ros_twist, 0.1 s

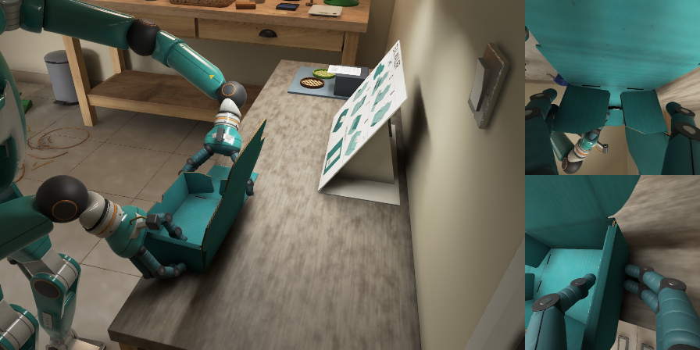R 565 -75 828, 54 39 -75, 17 -92 -36, 39, tips 0 -32 145, 12 26 147, -12 23 145. L 565 138 833, 5 -77 -63, 100 4 2, 126, tips 0 83 140, 12 -82 142, -12 -83 141. Base. Camera 837 -563 1383, -18 80 -57, 97 24 2

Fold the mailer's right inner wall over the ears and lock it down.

right_twist: {linear: {x: 0.000, y: 0.011, z: -0.003}, angular: {x: -0.35, y: 0.20, z: -0.18}}
right_gripper: {position: 0.004}
right_thumb: {thumb_x: 0.000, thumb_y: 0.099, thumb_z: -0.045}
right_index: {index_x: 0.000, index_y: -0.070, index_z: -0.028}
right_middle: {middle_x: 0.000, middle_y: -0.077, middle_z: -0.029}
left_twist: {linear: {x: 0.000, y: 0.000, z: 0.000}, angular: {x: 0.00, y: 0.00, z: 0.00}}
left_gripper: {position: 0.126}
left_thumb: {thumb_x: 0.000, thumb_y: 0.000, thumb_z: 0.000}
left_index: {index_x: 0.000, index_y: 0.000, index_z: 0.000}
left_middle: {middle_x: 0.000, middle_y: 0.000, middle_z: 0.000}
cmd_vel: {linear: {x: 0.000, y: 0.000}, angular: {z: 0.00}}
